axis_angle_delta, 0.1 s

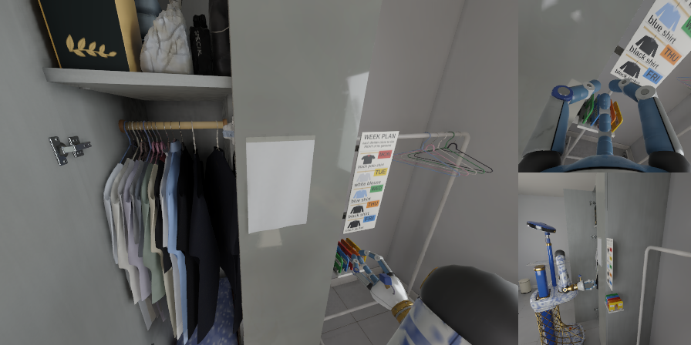R 307 -384 1195, 97 -19 13, -19 -98 1, 15, tips 0 -15 147, 14 8 146, -13 8 146. Base. Head -24 19. Camera 25 113 1659, 86 -38 -32, -41 -91 0

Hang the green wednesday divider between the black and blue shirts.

position: -0.6 -1.9 -5.0; rotation: -0.13 -0.29 -0.95 1.6; gripper: 1.5; thumb: 0.0 0.0 0.0; index: 0.0 0.0 0.0; middle: 0.0 0.0 0.0
base: 0.0 0.0 0.0
